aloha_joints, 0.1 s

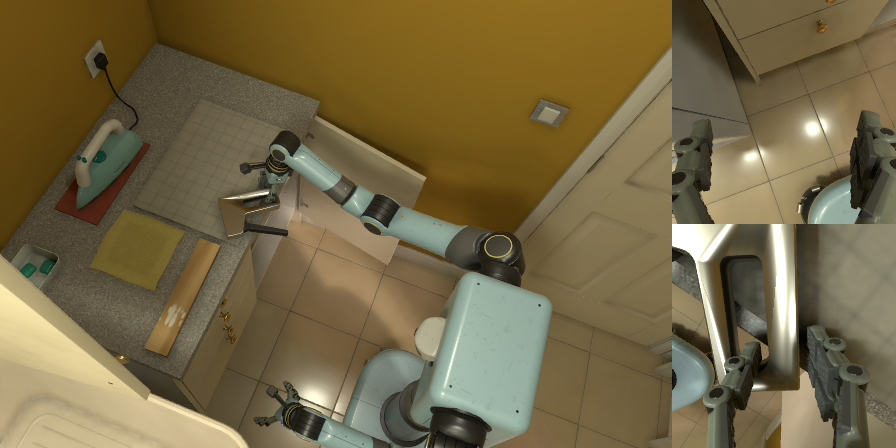R joints 64 12 49 16 -100 137, 690 -328 941, 19 14 -97, 60 -80 0, 40. L joints -6 -1 112 10 -70 156, 448 196 721, 54 -18 -82, -38 -92 -5, 104. Torso joints 414. Camera 316 438 2403, 9 -45 -89, -93 -35 9
[-0.109, -0.018, 1.947, 0.174, -1.215, 2.716, 1.00, 1.122, 0.209, 0.850, 0.279, -1.753, 2.393, 0.38, 0.414]

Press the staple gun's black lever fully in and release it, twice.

[-0.109, -0.020, 1.947, 0.173, -1.215, 2.715, 1.00, 1.122, 0.211, 0.847, 0.279, -1.754, 2.391, 0.38, 0.414]
